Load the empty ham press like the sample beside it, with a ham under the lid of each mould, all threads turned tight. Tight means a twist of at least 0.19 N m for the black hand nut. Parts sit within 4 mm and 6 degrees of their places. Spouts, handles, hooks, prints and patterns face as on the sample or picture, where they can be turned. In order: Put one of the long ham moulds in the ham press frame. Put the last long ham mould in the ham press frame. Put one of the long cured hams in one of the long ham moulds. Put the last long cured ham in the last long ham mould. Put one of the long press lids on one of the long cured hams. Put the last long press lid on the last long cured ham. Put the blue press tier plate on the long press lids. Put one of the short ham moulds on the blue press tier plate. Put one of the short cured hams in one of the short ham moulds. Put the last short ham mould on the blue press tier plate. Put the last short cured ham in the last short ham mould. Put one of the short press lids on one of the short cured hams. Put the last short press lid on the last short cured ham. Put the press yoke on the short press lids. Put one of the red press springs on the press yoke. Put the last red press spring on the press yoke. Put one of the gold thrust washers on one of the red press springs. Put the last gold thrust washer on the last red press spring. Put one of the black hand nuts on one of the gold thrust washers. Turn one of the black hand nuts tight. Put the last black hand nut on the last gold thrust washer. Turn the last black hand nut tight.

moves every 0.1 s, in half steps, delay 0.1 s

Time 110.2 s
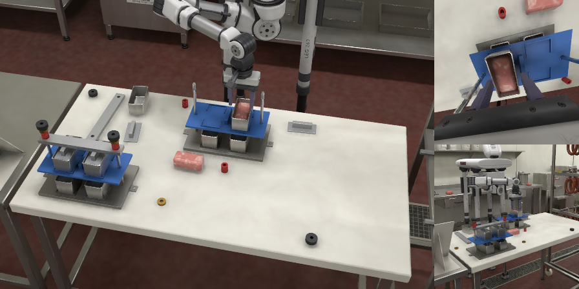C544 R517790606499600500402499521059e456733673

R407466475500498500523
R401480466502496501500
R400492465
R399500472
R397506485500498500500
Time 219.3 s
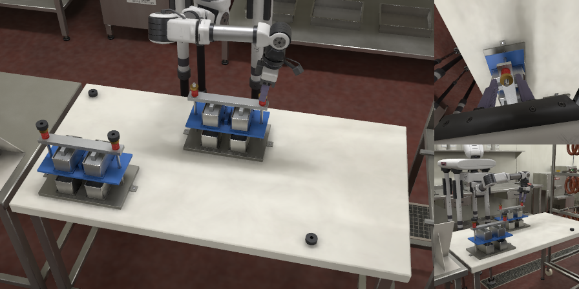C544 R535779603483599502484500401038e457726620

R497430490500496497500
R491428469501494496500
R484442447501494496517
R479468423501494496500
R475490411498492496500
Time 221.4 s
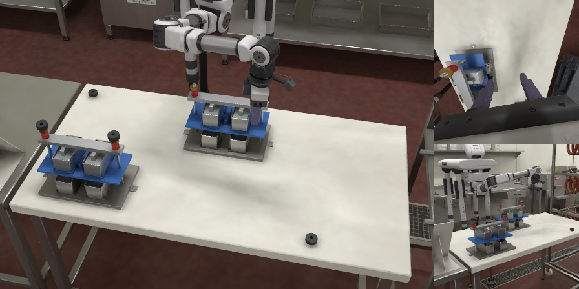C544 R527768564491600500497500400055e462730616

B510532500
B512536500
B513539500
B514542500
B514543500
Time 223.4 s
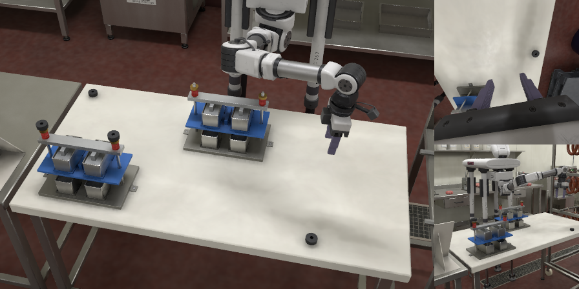C544 R579768534491600500497500400055e513730586

R497512490
R493526475501498498500
R487550453500496497500
R481570437500494497500
R479582430501492496500
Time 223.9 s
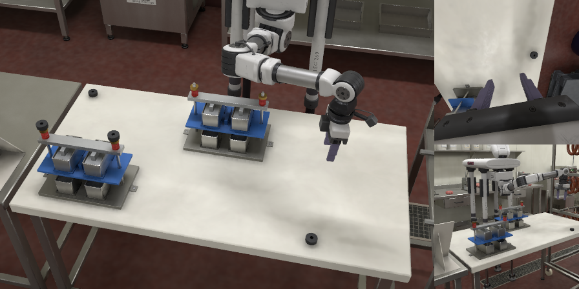C544 R577773529492600500498500400055e513733584

R479586426499492494500
R479586426498494496500
R479588426498492496500
R480590429499492494500
R480590432499492494500
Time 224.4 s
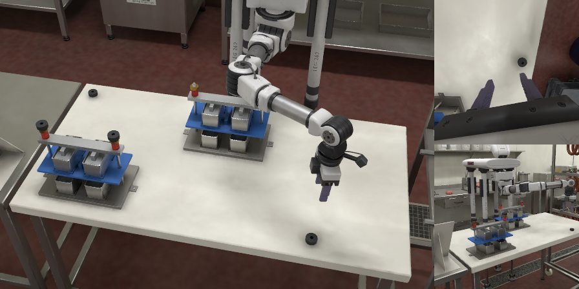C544 R572795510496600500505500400055e518746579

R484588444500494497500
R487582456500494497500
R493564475
R497542490
R500522500
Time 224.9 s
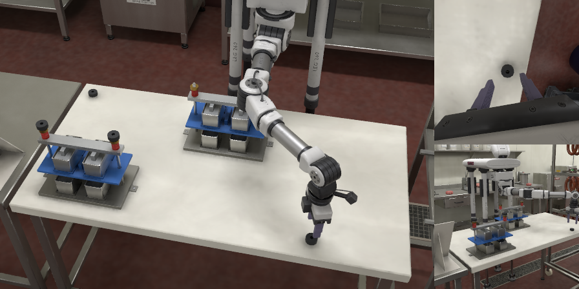C544 R569816497500600501510501401055e525758576

R500512500
R500506500
R500504500
hold
hold
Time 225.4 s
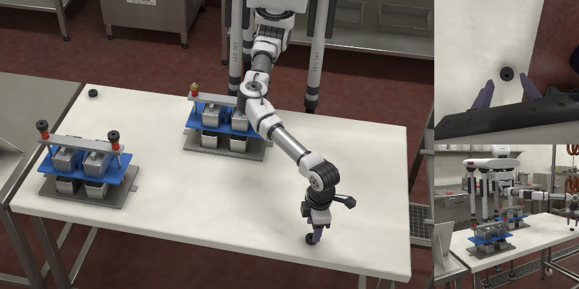C544 R569820497500600500510500400055e525760576

hold
R500510500498502499500
R500520500498506499500
R500530500500508500500
R500530500500506500500
R500528500500504500500
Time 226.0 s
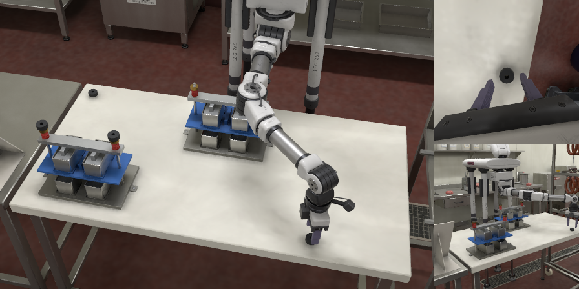C544 R568823497500600500507500400055e525762576

R498524499
R498520499
R500520500
R500514500
R500508500
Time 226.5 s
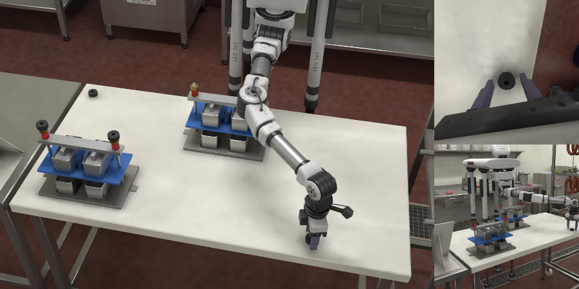C544 R568829496500600500505500400055e525765576

R500502500
R500502500500500500467
R500500500
hold
hold
hold
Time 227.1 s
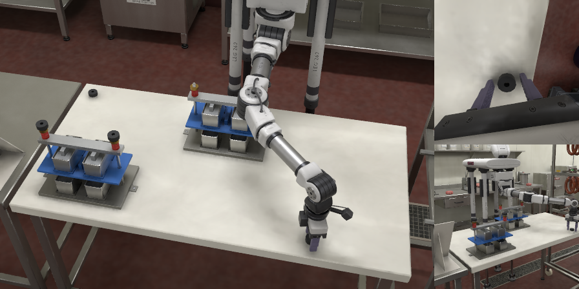C544 R568831497500600500505500400049e525765576

hold
hold
hold
R500486500500498500500
R500468503500494500500
R498444513500484500500
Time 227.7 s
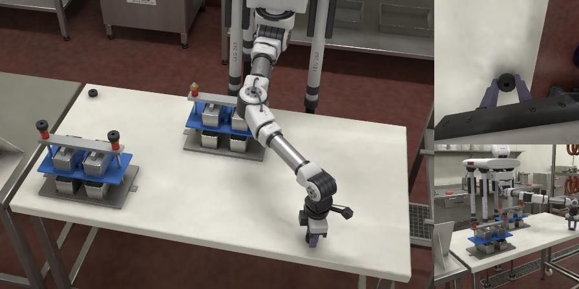C544 R568829496500600500506500400034e525765576

R495424524500474500500
R491410533500466500500
R491408540502464501500
R491410543502462501500
R491412543502462501500
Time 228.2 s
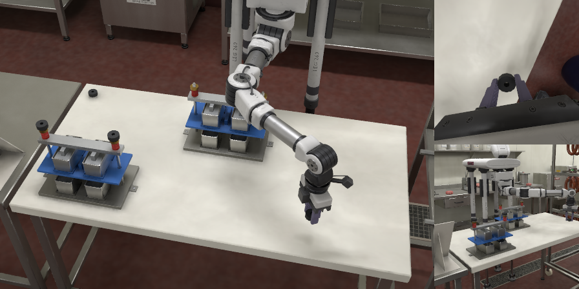C544 R567808504500600499531499405034e517755578

R490418542502466501500
R490428537503472500500
R493450527501480498500
R497470518500486500500
R500486507
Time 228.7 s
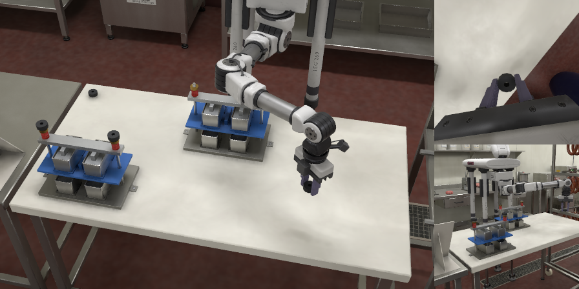C544 R564791513500600499555499416034e509745583

hold
hold
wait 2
B499499500
B494495500
B484488500
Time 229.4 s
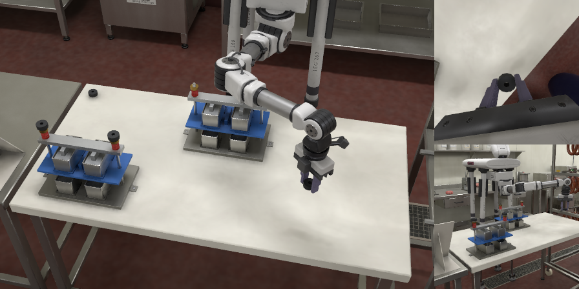C544 R564790514499600499556500417034e508744584

B472479500
B461471500
B453465500
B450462500
B450462500
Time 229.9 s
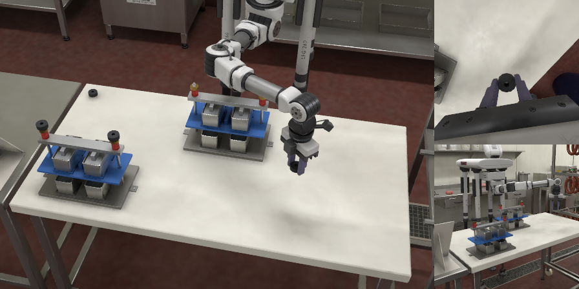C544 R555790534499600499556500417034e500744601

B453464501
B459469501
B469476500
B480485500
hold
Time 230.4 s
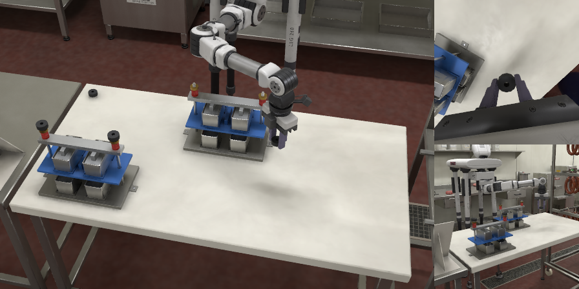C544 R544789559500600499556499417034e488744627

hold
hold
hold
hold
hold
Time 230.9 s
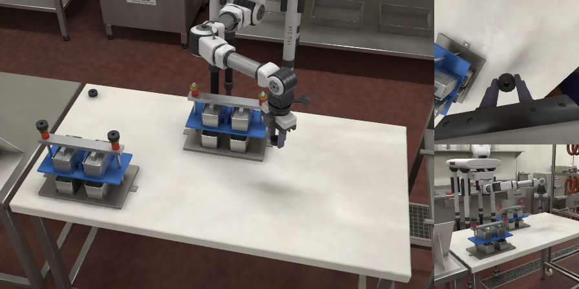C544 R544790559499600499556500417034e488744629

hold
R497492510500496500500
R494480523500490500500
R490464542500482500500
R487452559500476500500
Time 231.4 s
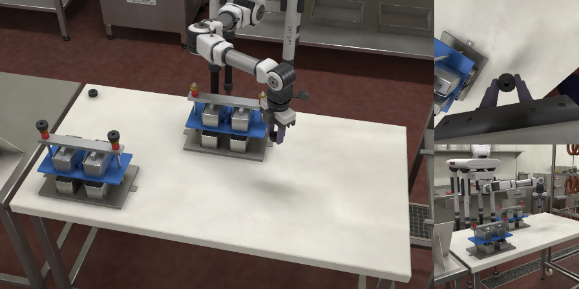C544 R543787563499600499560499420034e486743630

R484442574501472498500
R482438580503468500500
R481440582503468500500
R481440582503468500500
R481446582503468500500
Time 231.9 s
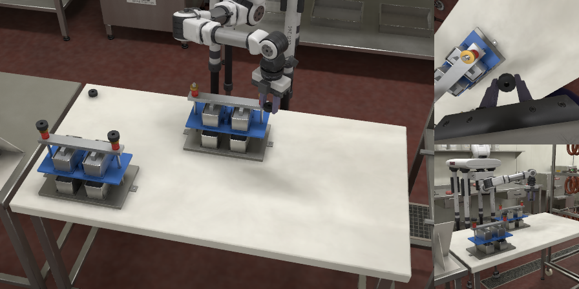C544 R538772582500600499579499439034e474736639

R482452580503470500500e463460552
R484472567503474500500e468464548
R487492552502480501500
R495512528
R499520509501496498500
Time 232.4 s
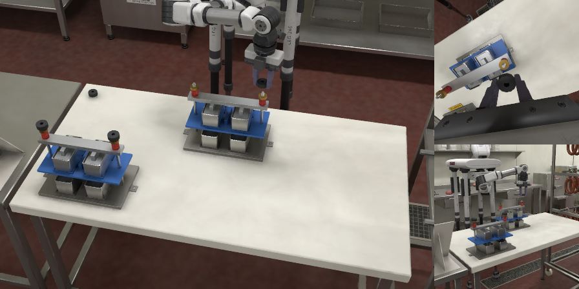C544 R534765599500600499591500458034e465730651

R500518500
R500512500
R500508500
R500506500
hold
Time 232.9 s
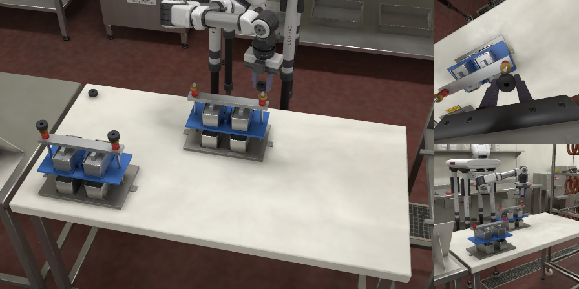C544 R534769600500600500591500459034e463732651

hold
R500500500
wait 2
R503506507
R505512513
R506518516
R507518515
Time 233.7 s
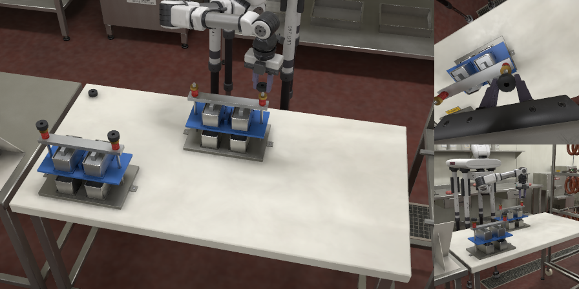C544 R535771601500600500591500459034e462733651

R504514508
R502510504
R500512500
R500516500
R500514500
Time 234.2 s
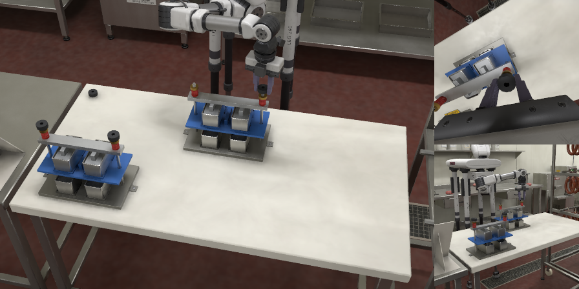C544 R535774603500600500591500459034e462734652

hold
R500504500
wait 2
R500504500499524502500
R500504500499554502500
R500504500500582500500
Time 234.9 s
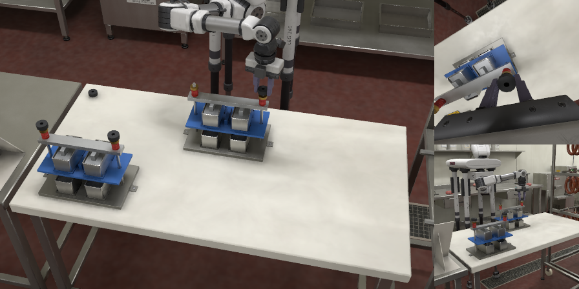C544 R535775603500600500589500454033e461734652

R500504500500600500500
R498504499500610500500
R498504499500612500500e501486506
R500504500501612498500e499498502
R500504500500612500500e498506499
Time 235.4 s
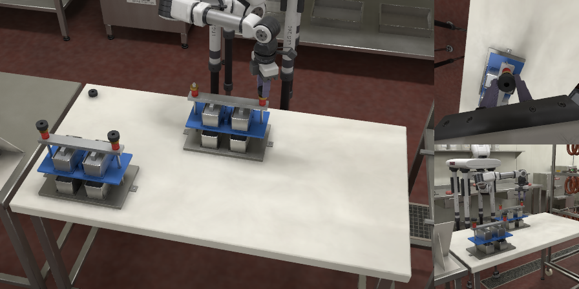C544 R535775603500600499523499403033e462727655

R500502500500614500500
R500502500500614500500e500502500
R498502499500612500500e499498502
R498502499500610500500e498508496
R498502499500612500500e499498502
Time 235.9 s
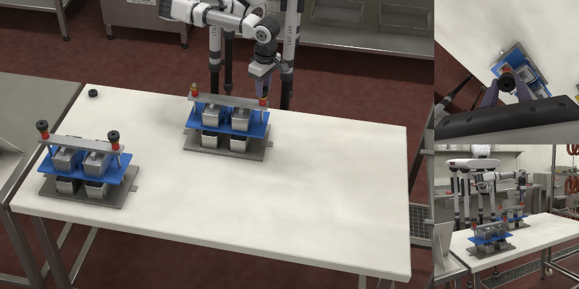C544 R535776603500600500430500428032e462727655

R500502500500612500500e500506497
R500502500500612500500e499498502
R500502500500612500500e497508498
R498502499500612500500e499498502
R498502499500612500500e498506499
